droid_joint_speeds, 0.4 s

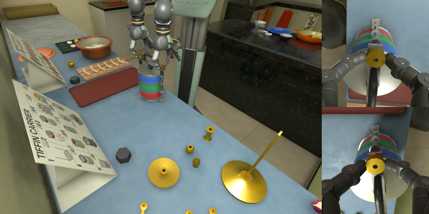R joints 114 31 -120 111 -67 13 12, 494 -156 1082, 0 0 -100, -91 42 0, 21, tips 0 -20 144, 23 96 135, 0 18 146, -23 96 135. L joints 111 2 -121 83 -62 25 -33, 560 -5 1081, 0 0 -100, 91 -41 0, 21, tips 0 21 144, 23 -97 133, 0 -18 145, -23 -96 135. Torso joints 866. Base. Camera 1237 248 1456, -70 -26 -67, -37 93 2

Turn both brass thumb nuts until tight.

[-0.11, 0.03, 0.16, -0.02, -0.15, -0.04, 1.96, 0.95, 0.000, 0.000, 0.000, 0.000, -0.013, 0.008, 0.000, 0.000, 0.000, 0.000, -0.014, 0.007, 0.19, -0.11, -0.32, 0.07, 0.38, 0.21, -1.81, 0.95, 0.000, -0.003, 0.001, 0.000, 0.015, 0.011, 0.000, 0.004, 0.000, 0.000, 0.010, 0.006, -0.002, 0.000, 0.000, 0.000]
